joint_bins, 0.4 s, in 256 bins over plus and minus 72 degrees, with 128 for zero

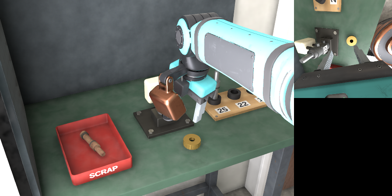R joints -5 -11 114 1 64 -116, 583 47 929, 21 3 -98, -84 -50 -20, 66. Camera -114 244 1453, 82 -11 -56, -16 -99 -3

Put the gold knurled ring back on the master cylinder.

129 133 130 127 136 67 153
